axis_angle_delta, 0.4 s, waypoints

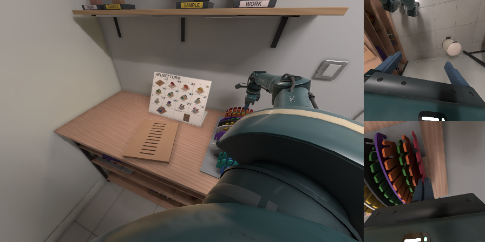R 267 -801 130, 3 -9 -100, 36 -93 10, 3. L 271 330 457, 1 0 -100, 0 100 0, 110. Base. Head -45 41. Camera 89 -60 584, 54 -54 -65, -71 -71 0

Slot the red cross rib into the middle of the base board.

right position: 3.1 3.0 12.4; rotation: 0.49 -0.87 0.10 0.3; gripper: 0.0
left position: 0.0 0.0 0.0
base: 0.0 0.0 0.0
